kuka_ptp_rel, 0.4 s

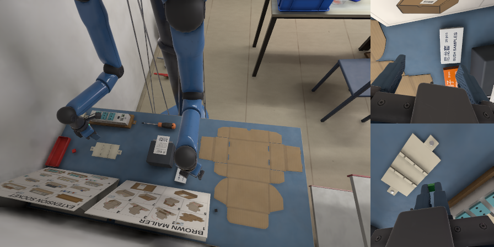R joints -7 6 101 0 -107 24, 466 -167 85, 1 0 -100, -29 -96 0, 11. L joints 25 -1 113 0 -112 -25, 388 360 107, 0 0 -100, 0 -100 0, 94. Torso joints 744. Base. Camera 504 496 921, -34 -30 -89, -50 86 -10

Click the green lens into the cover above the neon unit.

R: PTP_REL {A1 -4.24, A2 -12.64, A3 13.66, A4 0.23, A5 -1.53, A6 -11.43}
R: GRIP(0.0)
L: PTP_REL {A1 -0.03, A2 0.04, A3 -0.07, A4 -0.01, A5 0.01, A6 0.03}
